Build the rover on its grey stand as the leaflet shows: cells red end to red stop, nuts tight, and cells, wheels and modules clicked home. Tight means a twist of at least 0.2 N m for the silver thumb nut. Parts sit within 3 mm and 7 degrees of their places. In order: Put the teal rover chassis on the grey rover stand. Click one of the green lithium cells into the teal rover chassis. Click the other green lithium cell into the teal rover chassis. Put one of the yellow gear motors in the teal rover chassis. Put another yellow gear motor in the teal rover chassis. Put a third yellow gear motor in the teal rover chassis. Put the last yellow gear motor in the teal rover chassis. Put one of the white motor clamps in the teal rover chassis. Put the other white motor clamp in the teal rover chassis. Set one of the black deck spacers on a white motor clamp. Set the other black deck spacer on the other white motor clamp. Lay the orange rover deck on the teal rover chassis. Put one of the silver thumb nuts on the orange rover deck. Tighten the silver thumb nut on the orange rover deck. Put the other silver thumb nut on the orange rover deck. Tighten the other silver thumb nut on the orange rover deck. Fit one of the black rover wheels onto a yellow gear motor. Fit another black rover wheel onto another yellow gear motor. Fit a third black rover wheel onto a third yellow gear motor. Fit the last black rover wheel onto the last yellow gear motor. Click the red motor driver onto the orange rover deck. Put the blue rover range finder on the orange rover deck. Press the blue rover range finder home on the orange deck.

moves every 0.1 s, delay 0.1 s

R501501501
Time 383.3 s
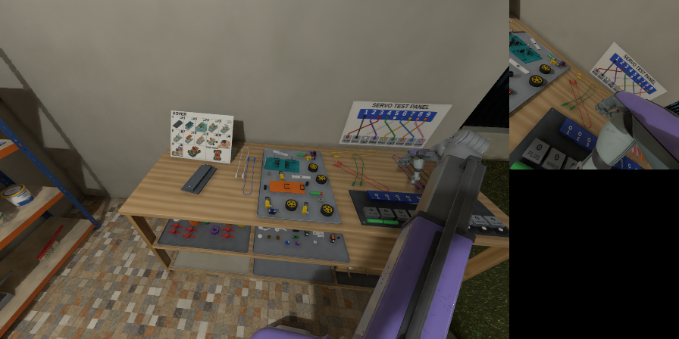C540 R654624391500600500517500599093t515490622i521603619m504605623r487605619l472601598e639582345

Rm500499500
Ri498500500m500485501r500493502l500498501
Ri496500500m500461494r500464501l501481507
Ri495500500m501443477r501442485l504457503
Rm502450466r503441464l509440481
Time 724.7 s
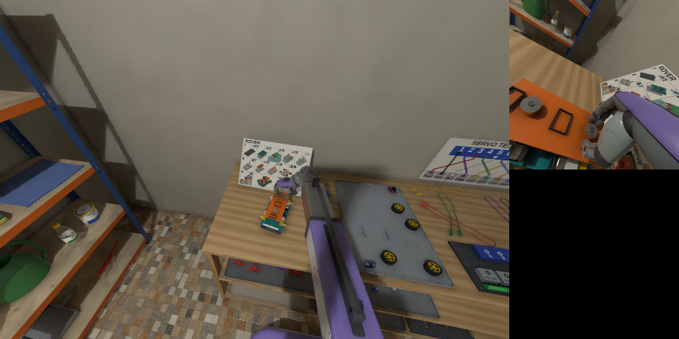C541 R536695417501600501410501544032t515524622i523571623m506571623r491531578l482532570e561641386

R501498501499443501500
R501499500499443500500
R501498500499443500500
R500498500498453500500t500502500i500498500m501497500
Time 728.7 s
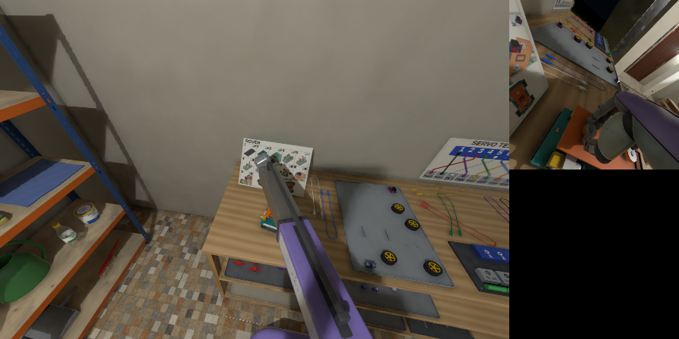C541 R536695418500600500586500449019t515531622i523565623m506564623r492529564l483531556e515642404

R501499499500495500500t499500500i501500500m500500499r500499500l499500500
R500499499500478500500m500501500r500500499l500500499
R500498498500459500500t500499500i500501500m500501500r500500499l501500500
R500498498500447500500i500501500m500501500l501500500
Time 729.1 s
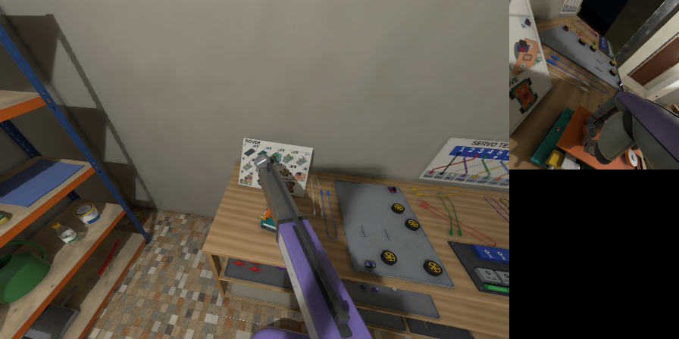C541 R536695418500600500594500467022t515529622i524566623m506565623r492528564l483531556e514642396

R501498498501444500500t500497500i500503500m500503500
R501499498501444500500t500496500i500505500m500505500r500500503l500500503
R501499498501443500500t500496500i500504500r500499505l500500505
R501499498501444500500r499501509l500501510
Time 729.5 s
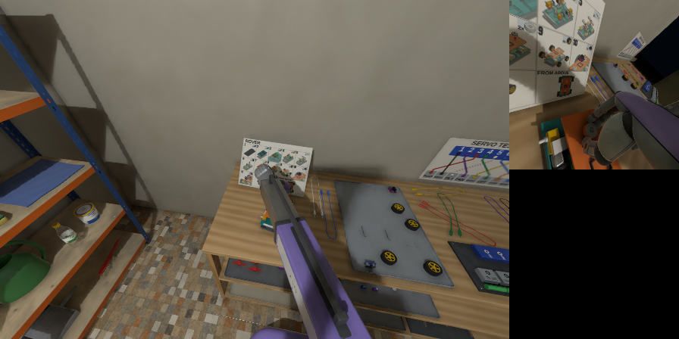C541 R536695418500600499591500542029t515526622i524570623m506569623r492528566l483531557e520642376

R501499498501444500500r499501506l500500506
R501499498501443500500r500501504l500500506
R502498498501443501500r500501503l500500505
R502498499501445501500r500501503
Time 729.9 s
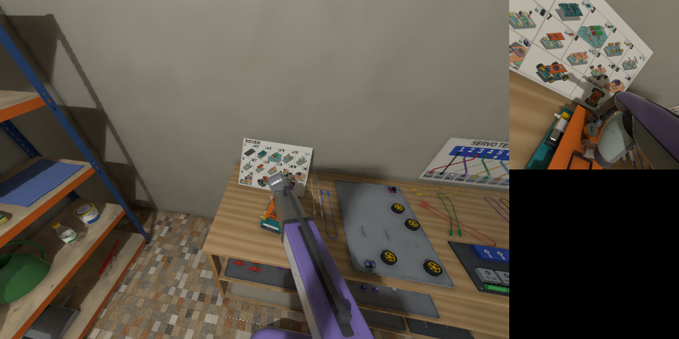C541 R536695417501600499534501594032t515524622i524571623m506571623r492529574l482531566e535641365

R502498500501446501500
R502499500501446501500r500501502l500501502
R502499500501444502500
R502498500500443502500
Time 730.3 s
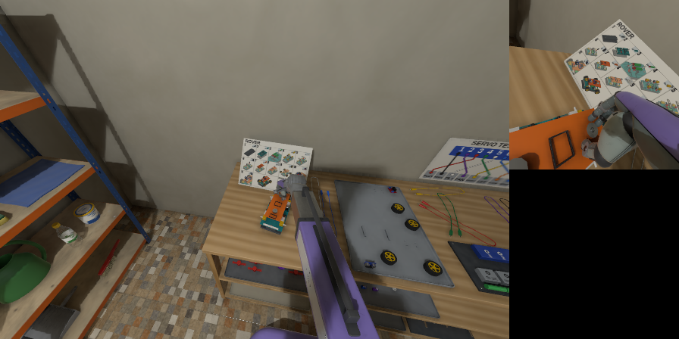C541 R537695417502600500460501592032t515524622i524571623m506571623r492531577l482531569e551641370

R501498500500443502500l500501502
R501498500500443501500
R501499500499443501500l500501501
R501499500499443501500
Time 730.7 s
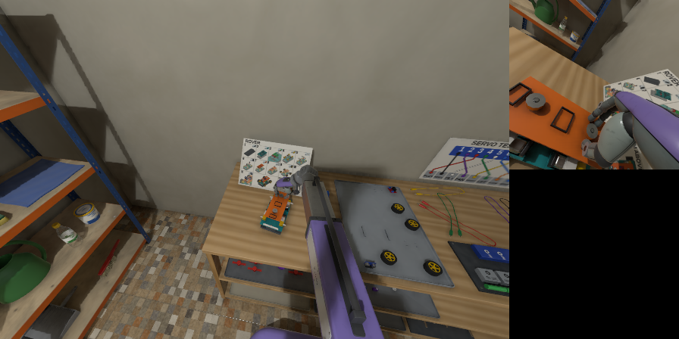C541 R536695417502600501407501536032t515524622i524571623m506571623r492531578l482532570e561641388

R500499500498444501500
R500498500498444500500
R500498500499444500500t500501500i500499500m500499500
R500498500499460500500t500504500i500495500m500496500
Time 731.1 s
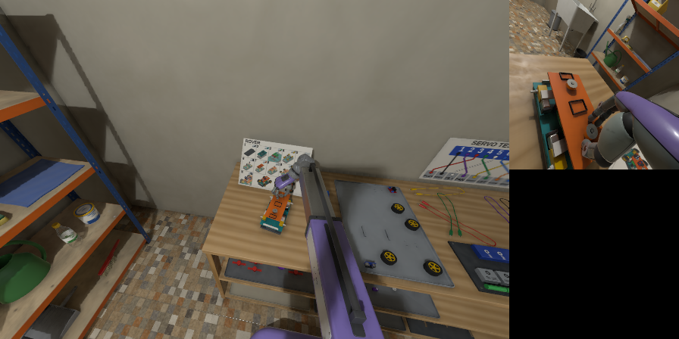C541 R537695418501600502409501460032t515524622i524571623m506571623r492531578l482532570e557642409

R500498499498480500500m500495500
Rt500504500i500494500m500495500
R501499499499501500500t500504500i500495500m500495500
Rt501500500i499498500m501500500
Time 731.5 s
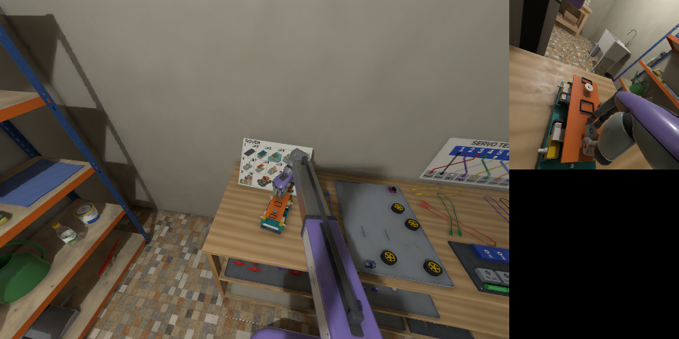C541 R536695418500600500423501437022t515528622i524565623m506565623r492531578l482532570e555642413

R501499499500503500500t501504499i499498499m500499499r500500499l501500499
R501499499500518500500t501509497i499496499m500496498r500499496l501499496
R501499499501538500500t501511497i499495499m499494498l502499496
R501499498501550500500t501509498m500496499r500499496l502499496
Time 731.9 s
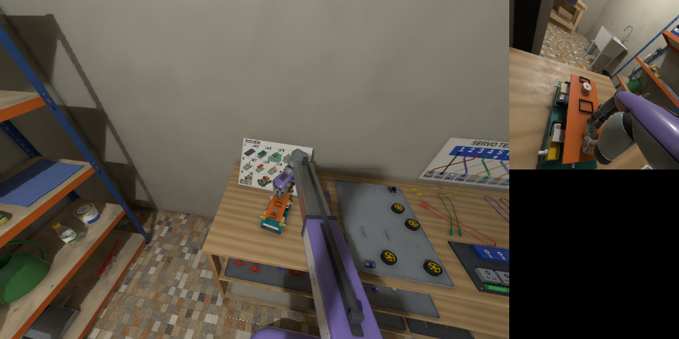C541 R537695418501600500413501451019t515530621i524564623m506564622r492531576l482532568e558642407

R501498498501554501500t501509497m500496498r500499496l501499496
R501498498501555501500r500499496l501499496
R501499498501555501500t502511497i499493499m500494499r500499496l501499496
R500499498501555501500r500499496l501500496
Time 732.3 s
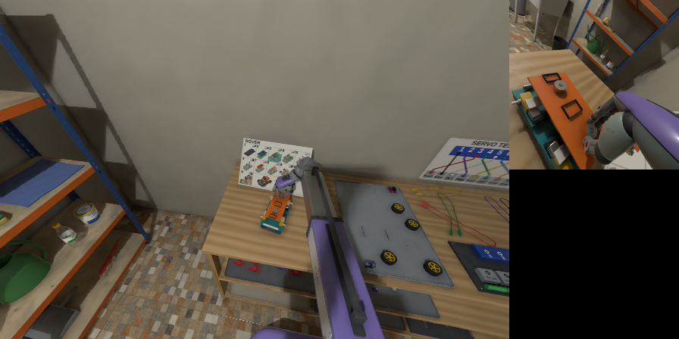C541 R537695418501600500403501523019t514530621i524564623m506564622r492529572l484530563e561642387

R500498498501555500500m500493498r500499496
R501499498501555500500t503511497r500499496l500500498
R501499498501556500500r500499496l500500498
R500499498502555499500
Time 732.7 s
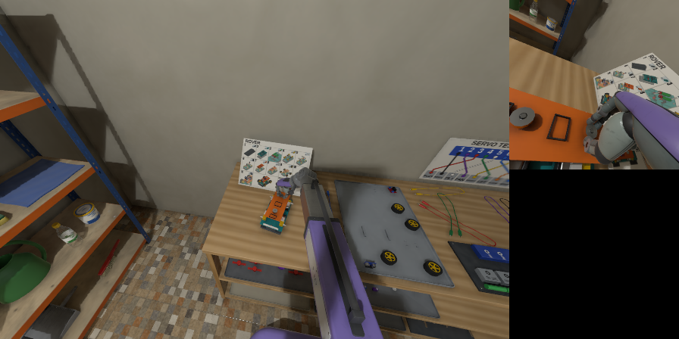C541 R537695418500600499446501584018t514530622i524563623m507564623r492528567l484530558e552641370

R500499498501555499500
R499499498501554499500
R499499498501555499500r500501498l500501500
R500498498501554499500
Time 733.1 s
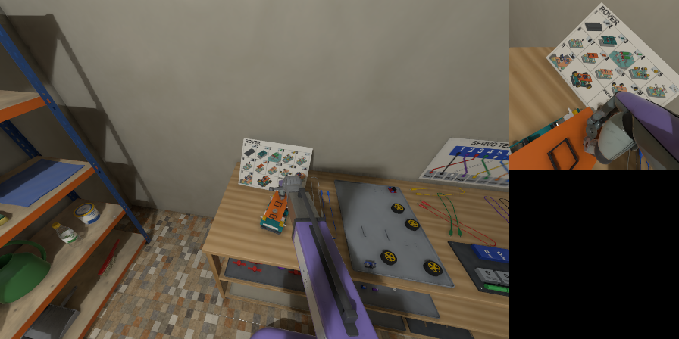C541 R536695417499600499520501598018t514530622i524563623m507564623r492528566l483530557e535641365

R500498499501554499500
R500499499500555499500t504511497r499501498
R499499499500556499500
R499498499500556499500
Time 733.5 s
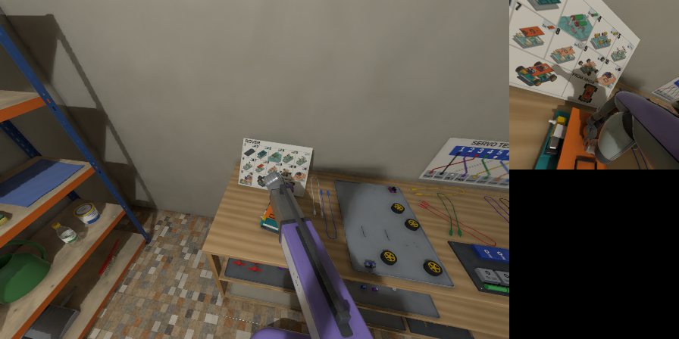C541 R536695417499600501582501558018t515530622i524563623m507564623r492529564l483531556e520642375

R500498500499555499500
R500499500499555499500
R500498500499554500500
R500498500499544500500
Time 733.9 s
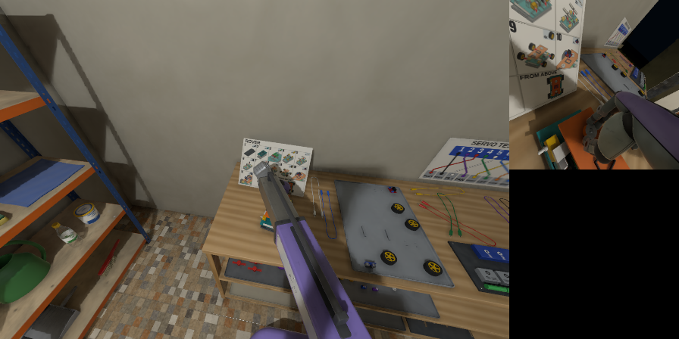C541 R536695418500600502599500485018t515530622i524563623m507564623r492529564l483531556e514642395

R500498500499532500500
R500498500499518500500
hold
hold
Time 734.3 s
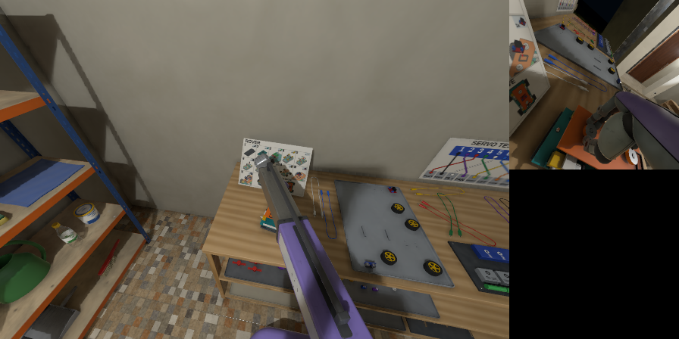C541 R536695418500600501586500449018t515530622i524563623m507564623r492529564l483531556e515642404

R501498499500499500500t502509497i499495499m499495498
R501498499500493500500t501504499i500498500m500498499r500500499
R501499499500475500500t500499500i500501500m501500500r501500500l501500500
R501499498500456500500m501501500r499500500l499500500
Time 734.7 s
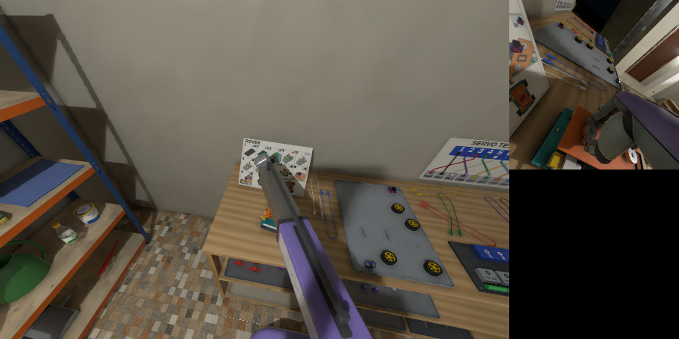C541 R536695418500600501589500455019t515530622i524564623m506564623r492529564l483531556e514642400

R501498498500445500500t500499500m500501500r499500500l499500500
R500498498500442500500t500499500i500501500m500501500l500500501
R500498498501441500500t500498500i500502500m500502500l501500500
R501499498501442500500t500495500i500508500m500506500r500500503l501500503
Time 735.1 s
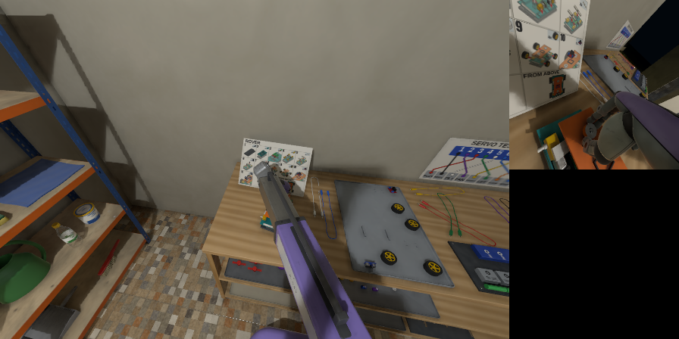C541 R536695418500600499596501528023t515528622i524566623m507566623r491529565l482531556e517641380

R501499498501442500500t500496500i500509500m500506500r500501505l500500505
R501499498501442500500i500503499m500503500r500501505l500500509
R502498498502442500500l500501509
R502498499502444501500i500498500r500501503l500501507
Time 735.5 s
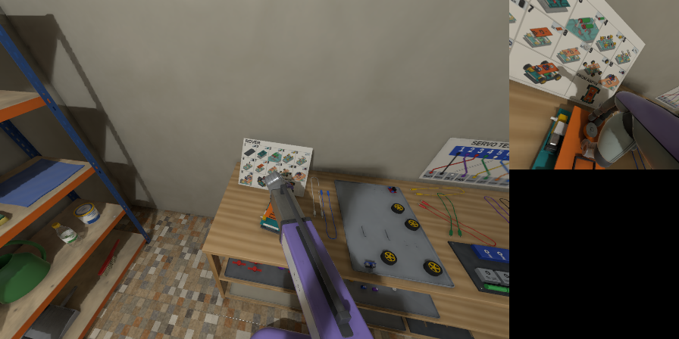C541 R536695417501600499546501589033t515524622i524573623m507572623r492530571l482531563e532641366

R503498499501445501500i500499500r500501503l500502504
R503499499501444501500r500501503l500501502
R502499500501444501500r500501503l500501502
R501498500500443501500
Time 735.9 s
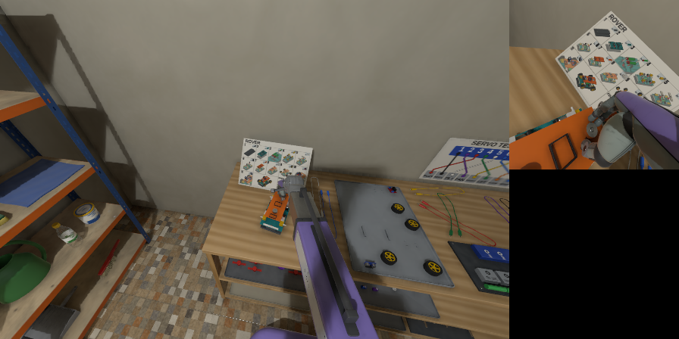C541 R537695417502600500471501596032t515524622i524571623m507571623r492531575l481532568e549641368

R501498500500442501500r500500502
R501498500500442502500l501500501
R501499500499441502500l501500502
R501499501499442501500l500500501
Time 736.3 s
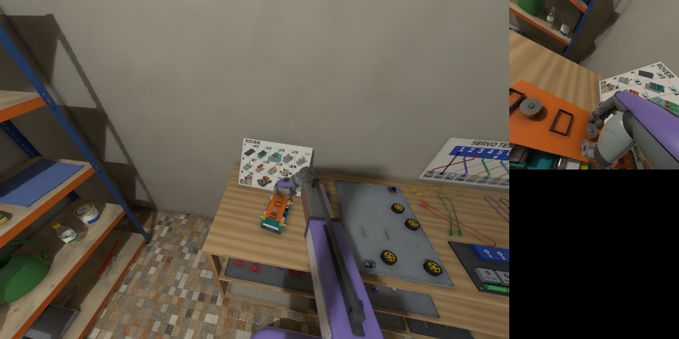C541 R536695417502600501411501546032t515524622i524571623m507571623r492531578l482533569e561641385

R501498501499442501500l500500501
R501498500499442500500
R501498500498442500500
R500499499498443500500t500501500m499499500
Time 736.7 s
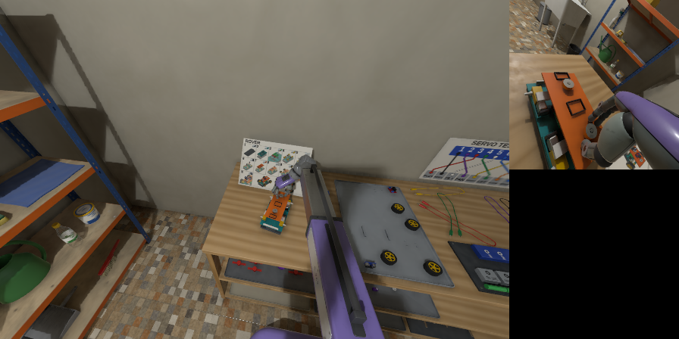C541 R537695418501600502405502468032t515524622i524571623m507571623r492531578l482532570e558642406

R499498499498458500500t500504500i500496500m499495500
R500498499498478500500t500505500m500495500
R501498499499494500500i500495500m500495500
R501499499500501500500t500504500i500495500m500495500
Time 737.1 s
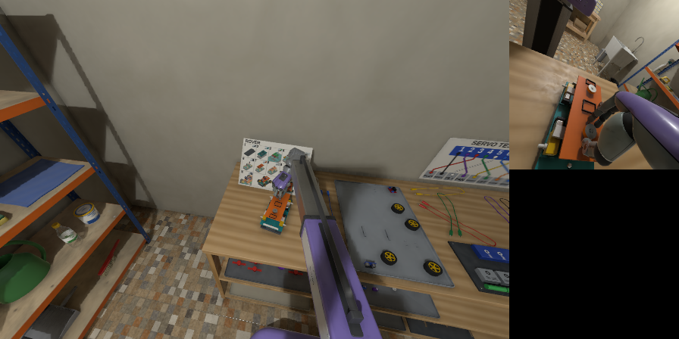C541 R536695418500600501432501427025t515528622i524568623m506567623r492531578l482532570e552642415

Rt500504500i500495500
R501499499500502500500t500502500i499500500m500499500
R501499499499508500500t500506498i499499500m500498499r500499498l501500499
R501499499500517500500t501511496i499496498m500495497r500499496l501499496
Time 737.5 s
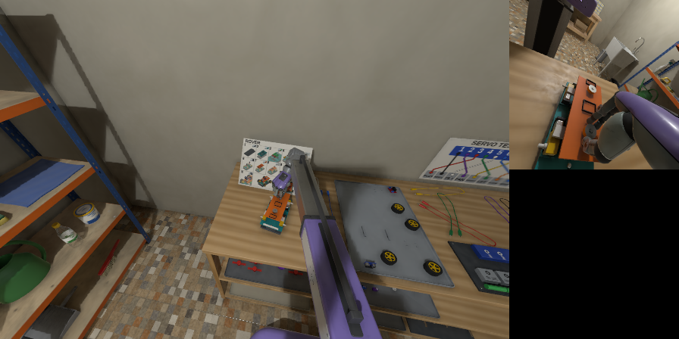C541 R536695418500600501429501430021t515529622i524565623m506565623r492531578l482532570e553642414

R501499499500523500500t501511496i499495498m500494497l502499496
R501499498500524500500t502512496i499493498m500492497r500499496l502499496
R501498498500517500500r500499496l502500496
Rr500499496l501499496
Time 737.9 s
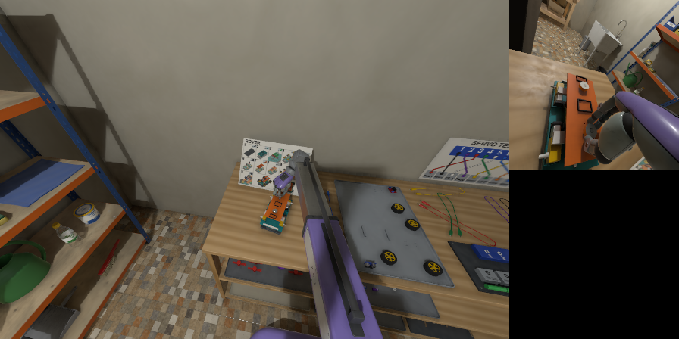C541 R537695418501600500412501453019t514531621i523564622m506564623r492530574l483531565e558642408

Rr500499496l501499496
Rm499493498r500499496l500499496
Rr500499496
Rt502507498i500497500m500496499r500500498l500500499
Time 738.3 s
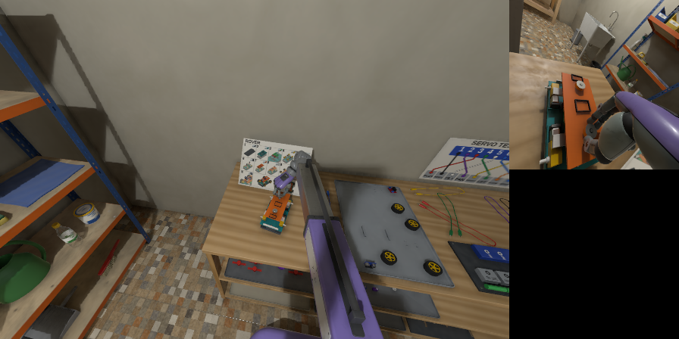C541 R537695418501600500410501456018t514530621i523564623m506564623r492529569l484530560e558642408

R500498500501498500500t500501500i500499500m501499500r500500502l500500502
R499498500t500499500i500501500m501501500
R499499499500500500500
R500500499500502500500t500500499m500501499
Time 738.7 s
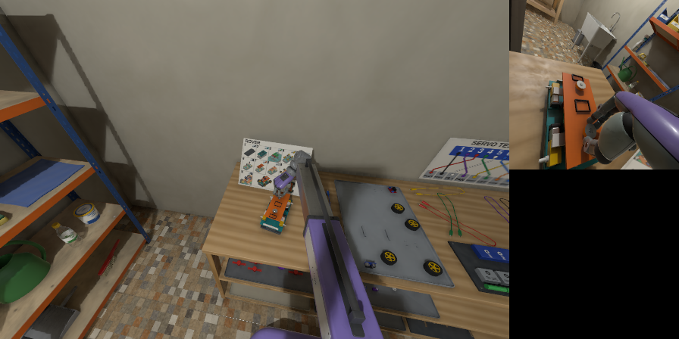C541 R536695418501600501411501455022t514528622i524565623m507565623r492528570l483530561e558642408

Rt500500499i500501500m500502500
R501501499
Rm500501500
R501501498
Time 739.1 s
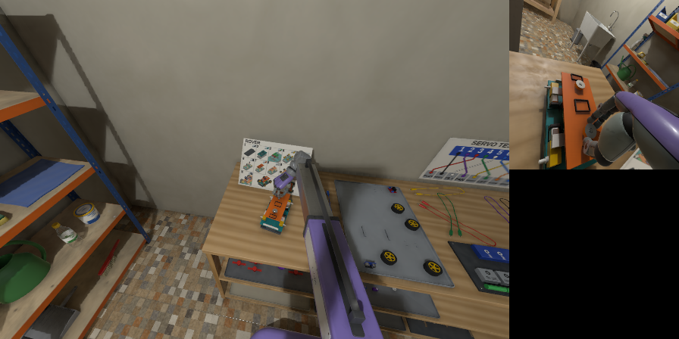C541 R536695418501600501410501456024t514528621i524566623m507567623r492528571l483530561e558642408

Ri500499500
hold
R500499499
Rt500500501
Rt501498501m499500500r499503507l499502509
Ri500496500m499497501l499503510
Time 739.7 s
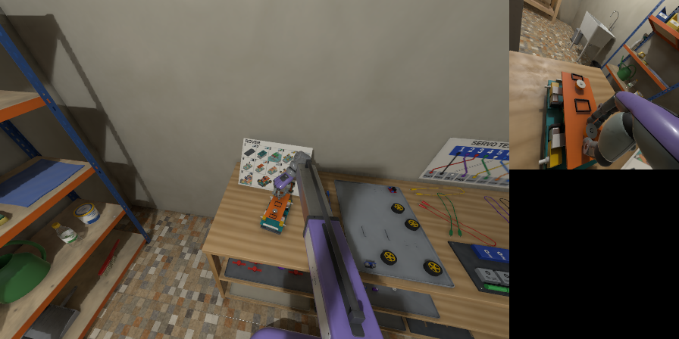C541 R536696418501600501410501456023t514527622i524565623m507566622r492529571l483530561e558642408

R501498499m500496500
R502498499500501501500i500496499m500495500l500501503
R502498499500502501500t501508498i499497499m500497498l500500501
R502498499500503500500t502518495i498492498m500494497r500499496l501499497
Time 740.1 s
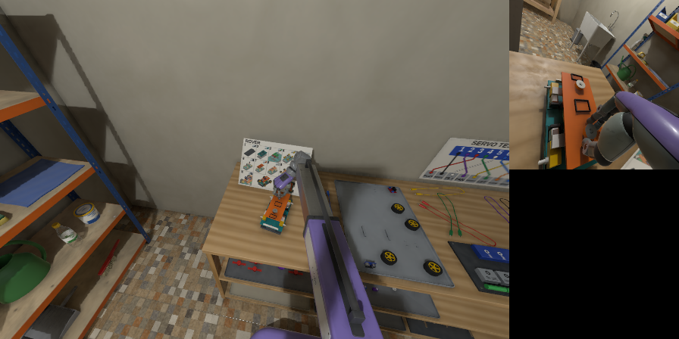C541 R536695418500600501410500457022t515526622i524563623m506563623r491532578l482532570e558642408

R501498499500503500500t503526490i498487497m499489495l501499496
R501498499500508500500t503526489i498485496m499487494r500499496l502499496
R501498499500513500500t503524490i498485496m499486494r500499496l502500496
R501498499500517500500t502517494i498488497m500490496r500499496l501500496
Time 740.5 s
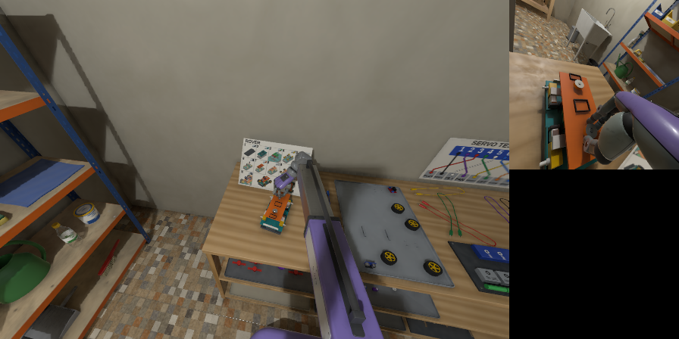C541 R537695418500600500406500465017t515531621i524562623m506563622r491531575l483531565e560642405

R501498499501518500500t503517494r500499496l501499496
R501498499501518500500r500499496l500499496
R501498499501518500500i497489497r500499496l500500497
R501498499500518500500t504518493r500499496l500500498
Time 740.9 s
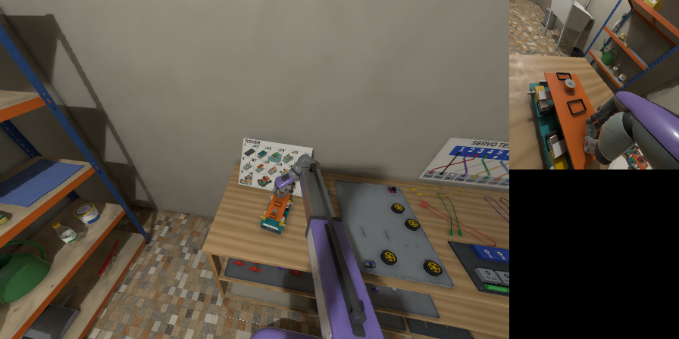C541 R536695418501600500401501489017t514530621i525562623m506563622r492529570l483530560e561642399

R501498499500518501500r500499496l500501498
R501498499501518501500
R501498498501518500500r500500496
R501498498501518500500
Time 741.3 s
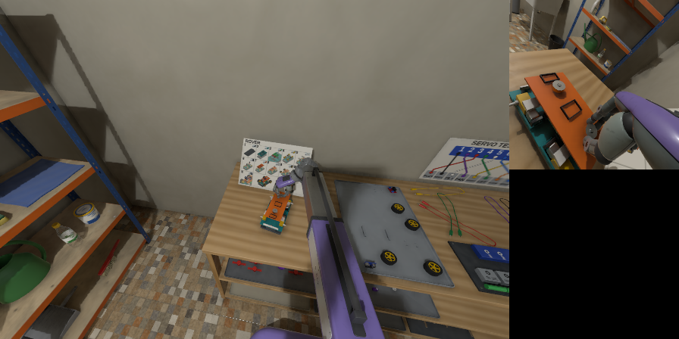C541 R537695418500600500401500514018t514530621i524562623m506563622r492528566l483531557e562642391

R500498499500518500500
R500498499500518500500
R500498498501518500500
R501498498501518500500t505522492i498488497m499489496r500501498l501500500
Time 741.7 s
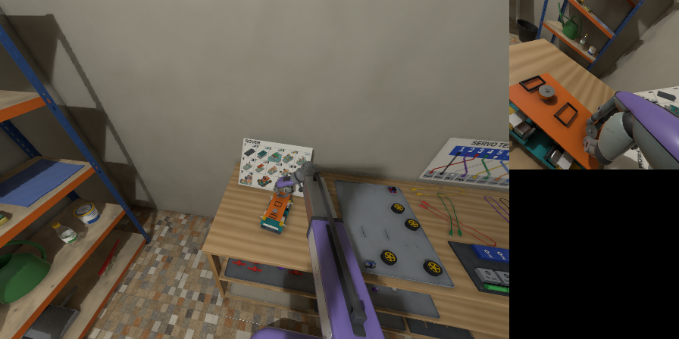C541 R536695418500600500408500538018t514530621i524562623m506563622r492528565l483531557e561642385

R501498498501518500500t506524490i498486496m499488495
R501498499500517500500t507527489i498485496m500486494
R501498499500518500500
R500498498500518500500
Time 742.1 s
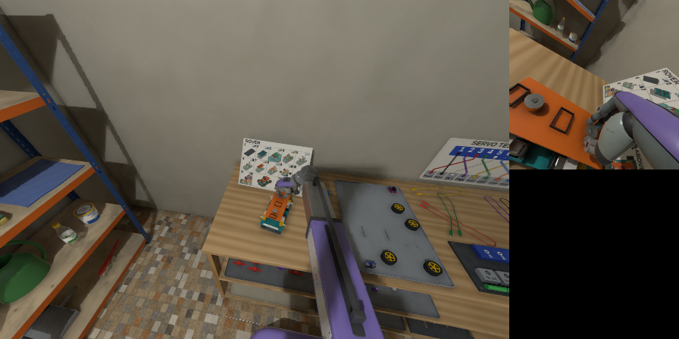C541 R536695418500600500420500560017t513530621i524561623m506563623r492529564l483531556e558642378

R500498498501517500500
R501498498501512500500t509526489i497488496
Rt510523491i497490497m498488495
Rt510521492i497491498m498490496
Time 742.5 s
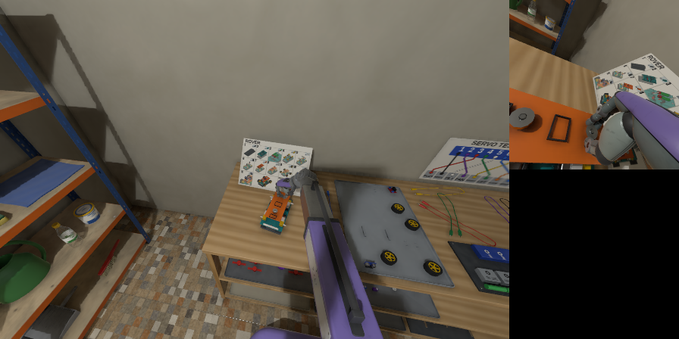C541 R537695418500600501433500574017t512529621i525560622m507563623r492529564l483531556e556642374

Rt510520493i498492498
Rt509521492i498491497m500489495
R500499499500501500500t509525490i498488497m500487495
Rt509526489i497486496m500486494
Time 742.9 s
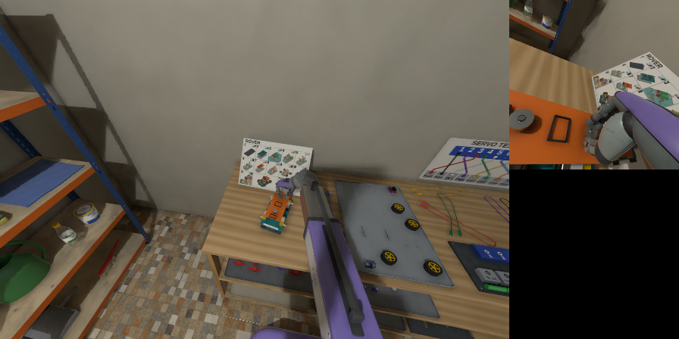C541 R537695418500600501433500574018t513530622i524561623m506563623r492529564l483531556e556642374

Rt509527488
R501498498500500500500t508522492i497489497m499488495r500500499
R501498498500494500500t503509497i499496499m499495498
R500498498500488500500t500499500i501500500m500501500r499500500
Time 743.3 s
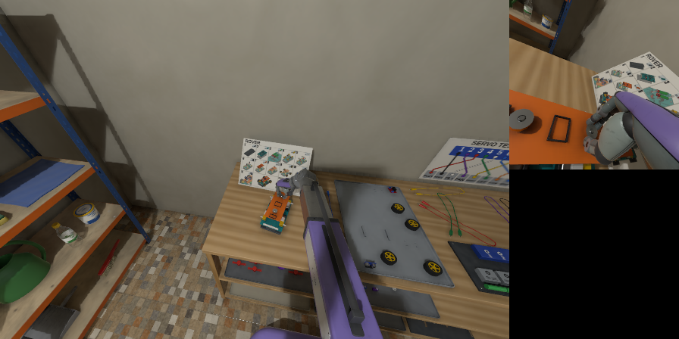C541 R536695417500600501431500573018t513530622i524562623m506563623r492529564l483531556e556642374

R500498499500484500500i501500500r499500500
R500498499500482500500t500499500i500501500m500501500r500500499
R501499500500471500500m500501500r500500499
R501499500500459500500t500498500i500503501m500503500
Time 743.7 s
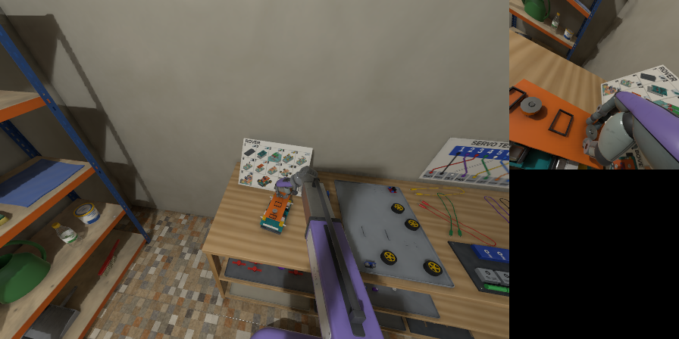C541 R536695417501600501413500550022t514527622i525563623m506565623r492529565l483531556e559642381

R501499500499452500500t500497500m500504500
R501499500499450500500t500497499i500502500m500503500
R501499500499449500500t500499500i499503500m500501500r500500503l500499504
R501498500499451500500t501502500i499503500r500501507l499500505
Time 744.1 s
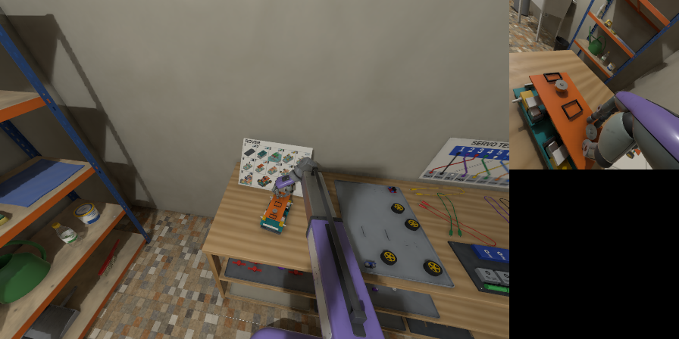C541 R536695418500600501401501484028t513524621i524566623m506568623r492529566l483531557e561642400

R501498500499467500500i499502500r500501505l499500509
Rr500500503l500500505
R500499499500497500500r499501503l500501505
Rr499501503
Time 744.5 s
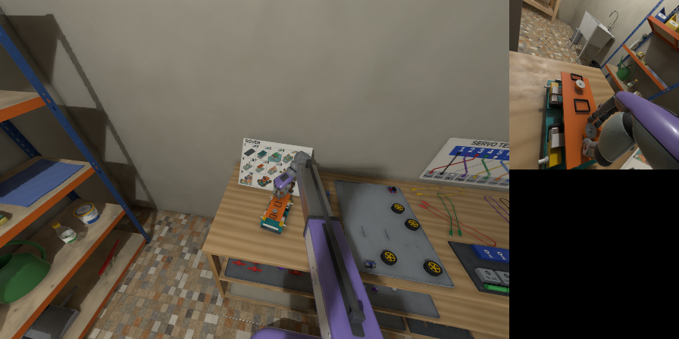C541 R536695418500600501410500456027t514526622i523568623m506568623r492530572l482531565e558642407

Rr499501503
Rt501503500i500494499m500496499r500501504l500501505
Rt501504500i500492499m500494500
R502499498t501504500
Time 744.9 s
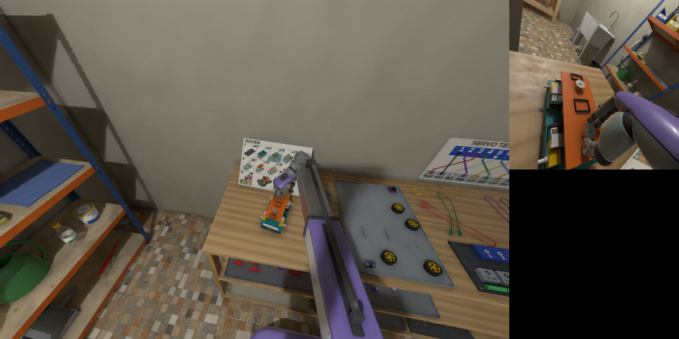C541 R536695418500600501410500456022t515528622i524564623m506565623r491531577l482532569e558642408

Rt500499500i500501500m500496500
Rt501509497i499496499m500497498r500500499l501500500
Rt502519493i498490497m500493496r500499496l501499497
Rt502520493i499489497m500492496l502499496
R500498499r500499496
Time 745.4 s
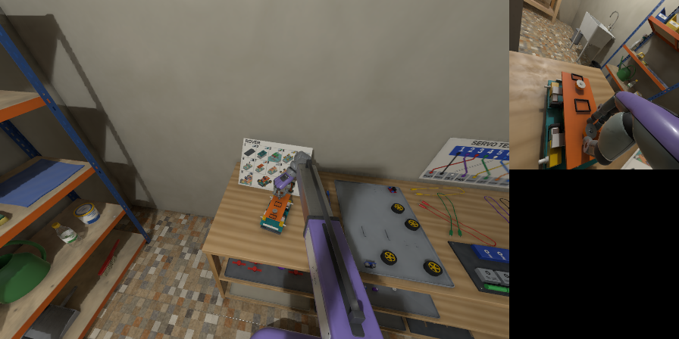C541 R536695418500600501410500456018t515530621i523563623m506562622r492531576l482531568e558642407

Rr500499496l502500496
R501498499500501500500i498490498r500499496l501500496
R501498499500502500500r500499496l501499496
R501498499500503500500r500499496l501499496
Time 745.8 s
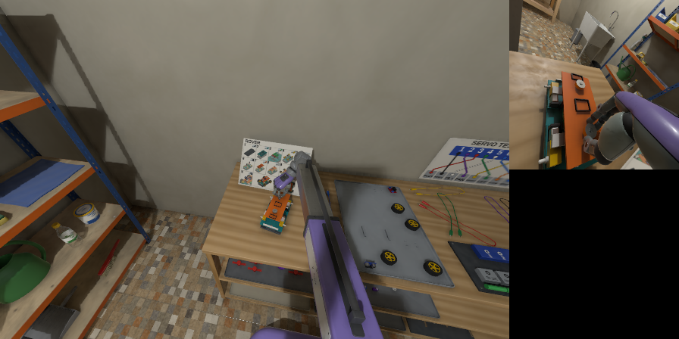C541 R536695418500600501410500457018t515530621i524563623m506562622r492530572l483531563e558642407

R501498499500506500500r500499496l501500496
R501498499500511500500t503518494r500499496
R501498499500516500500r500500496
R501498499500518500500m499491497r500500496l500501498
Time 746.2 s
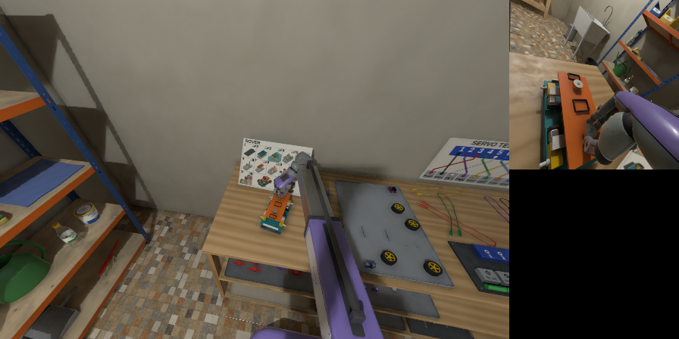C541 R536695418500600500405500468018t513530621i524563623m506563622r492528567l484530558e560642404

R501498499501518500500t505519493i498489497m499490496
R501498499501518500500t506522491i498488496m499488495r500500497
R501498499501518500500t508525490i497487496m500487494
R501498498500518501500t509526489i497486496m500486494
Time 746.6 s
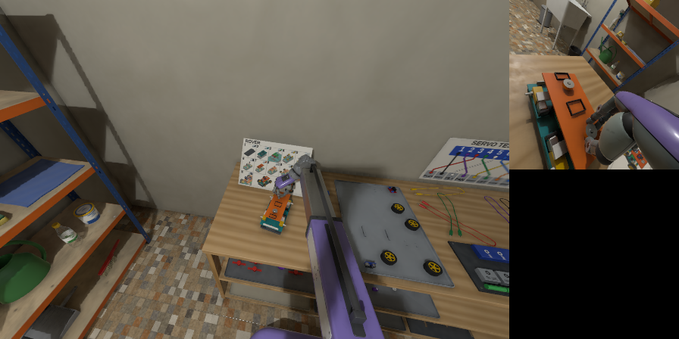C541 R536695418501600500400501492017t511531621i525562623m506562622r492529564l483531556e561642397

R501498498500518501500t510526489m500488494
R501498498501518500500t511525489m499489495
R501498498501518500500
R500499497500518500500
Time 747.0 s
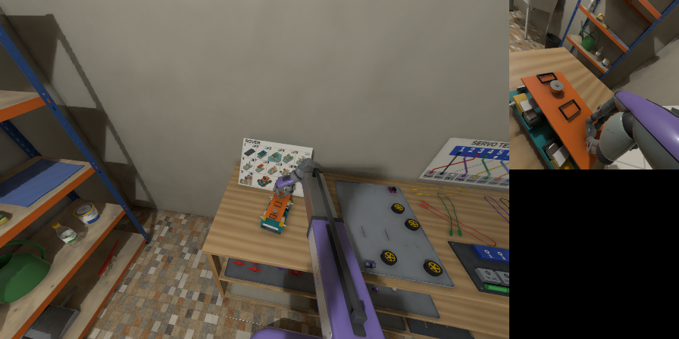C541 R537695418500600500401500517015t510532621i525562623m506561622r492529564l483531556e562642390

R500499497500518500500t513525489i496484495
R500498497500518500500
R500498497501517500500t516525489m499488495
R500498497501512499500
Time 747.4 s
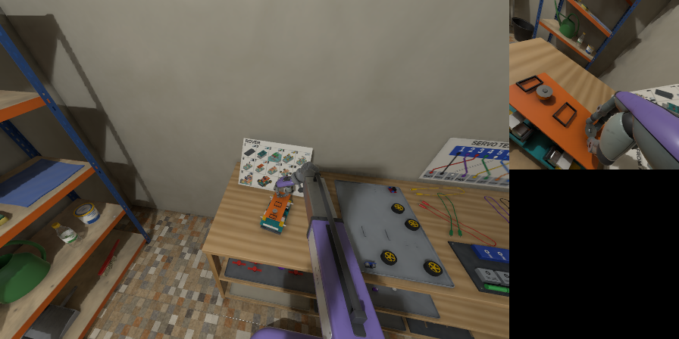C541 R536695418500600500409500541014t507532620i525562623m506561622r492529564l483531556e561642384

R500499497500508499500t519524489m500491496
R500499496500506500500t519523490m501494497
R500499495500506500500
R499499495500506500500t518522491m500495498
